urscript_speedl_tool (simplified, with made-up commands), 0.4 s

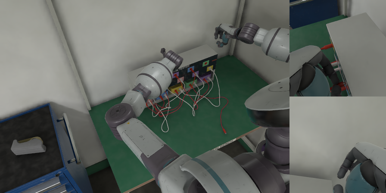R 362 864 1231, -33 90 30, -9 -34 93, 6, tips 24 39 133, 26 78 135, 9 54 93. L 20 1013 1042, 22 86 45, 82 -41 39, 0, tips 24 -46 133, 27 -68 136, 9 -56 78. Base. Camera 1190, -6 73 68, 100 8 0

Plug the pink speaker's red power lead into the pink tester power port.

right: speedl(in_tool([0.000, 0.000, 0.000, 0.00, 0.00, 0.00]), a=5)
right: rq_move(241)
right: set_thumb([0.000, 0.000, 0.000])
right: set_index([0.000, 0.000, 0.000])
right: set_middle([0.000, 0.000, 0.000])
left: speedl(in_tool([0.017, 0.000, 0.005, 0.00, 0.00, 0.00]), a=5)
left: rq_move(255)
left: set_thumb([0.000, 0.000, 0.000])
left: set_index([0.000, 0.000, 0.000])
left: set_middle([0.000, 0.000, 0.000])
set_base([0.000, 0.000, 0.000])
